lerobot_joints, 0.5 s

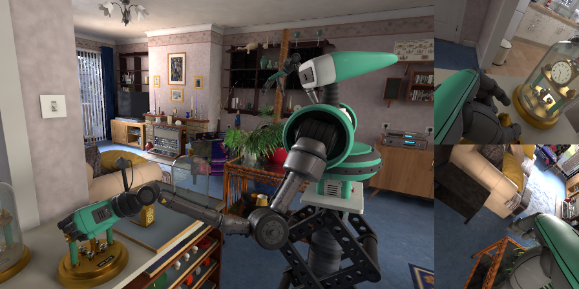R joints 95 75 -30 99 -97 115 -163, 380 -426 1322, -1 -1 -100, 100 -1 -1, 96, tips 15 -12 123, 21 106 124, 4 106 125, -13 107 122, -28 104 102. L joints 16 29 31 87 5 -47 86, 546 656 979, 87 2 -50, 2 -100 1, 17, tips 15 -24 125, 15 -69 125, 6 -43 74, -10 -40 66, -21 -40 59. Torso joints 287. Base. Camera -65 957 1332, 49 -84 -22, -86 -51 4
{"right_j1.pos": 95.0, "right_j2.pos": 75.2, "right_j3.pos": -30.4, "right_j4.pos": 98.7, "right_j5.pos": -96.5, "right_j6.pos": 115.3, "right_j7.pos": -162.7, "right_grip.pos": 100, "right_thumb_x.pos": 15.0, "right_thumb_y.pos": -12.1, "right_thumb_z.pos": 123.1, "right_index_x.pos": 21.1, "right_index_y.pos": 105.7, "right_index_z.pos": 124.2, "right_middle_x.pos": 4.0, "right_middle_y.pos": 106.3, "right_middle_z.pos": 125.3, "right_ring_x.pos": -12.5, "right_ring_y.pos": 106.7, "right_ring_z.pos": 121.6, "right_little_x.pos": -28.1, "right_little_y.pos": 104.4, "right_little_z.pos": 102.2, "left_j1.pos": 15.8, "left_j2.pos": 29.4, "left_j3.pos": 31.1, "left_j4.pos": 86.8, "left_j5.pos": 5.2, "left_j6.pos": -46.7, "left_j7.pos": 86.0, "left_grip.pos": 18, "left_thumb_x.pos": 15.3, "left_thumb_y.pos": -24.2, "left_thumb_z.pos": 124.5, "left_index_x.pos": 15.3, "left_index_y.pos": -69.3, "left_index_z.pos": 125.2, "left_middle_x.pos": 6.4, "left_middle_y.pos": -43.3, "left_middle_z.pos": 73.8, "left_ring_x.pos": -9.7, "left_ring_y.pos": -39.8, "left_ring_z.pos": 66.1, "left_little_x.pos": -21.2, "left_little_y.pos": -39.6, "left_little_z.pos": 59.0, "t1.pos": 287.1, "forward.pos": 0.0, "left.pos": 0.0, "turn_left.pos": 0.0}

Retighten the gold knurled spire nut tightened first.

{"right_j1.pos": 95.2, "right_j2.pos": 75.1, "right_j3.pos": -30.4, "right_j4.pos": 98.5, "right_j5.pos": -96.7, "right_j6.pos": 115.5, "right_j7.pos": -162.7, "right_grip.pos": 100, "right_thumb_x.pos": 14.9, "right_thumb_y.pos": -12.0, "right_thumb_z.pos": 123.1, "right_index_x.pos": 21.1, "right_index_y.pos": 105.6, "right_index_z.pos": 124.3, "right_middle_x.pos": 3.9, "right_middle_y.pos": 106.3, "right_middle_z.pos": 125.3, "right_ring_x.pos": -12.6, "right_ring_y.pos": 106.7, "right_ring_z.pos": 121.6, "right_little_x.pos": -28.2, "right_little_y.pos": 104.3, "right_little_z.pos": 102.2, "left_j1.pos": 14.7, "left_j2.pos": 28.6, "left_j3.pos": 30.6, "left_j4.pos": 84.4, "left_j5.pos": 3.4, "left_j6.pos": -42.6, "left_j7.pos": 87.9, "left_grip.pos": 16, "left_thumb_x.pos": 15.4, "left_thumb_y.pos": -24.9, "left_thumb_z.pos": 124.6, "left_index_x.pos": 15.3, "left_index_y.pos": -68.6, "left_index_z.pos": 125.3, "left_middle_x.pos": 6.4, "left_middle_y.pos": -43.2, "left_middle_z.pos": 74.4, "left_ring_x.pos": -9.6, "left_ring_y.pos": -40.5, "left_ring_z.pos": 66.1, "left_little_x.pos": -21.3, "left_little_y.pos": -39.3, "left_little_z.pos": 59.8, "t1.pos": 286.3, "forward.pos": 0.0, "left.pos": 0.0, "turn_left.pos": 0.0}
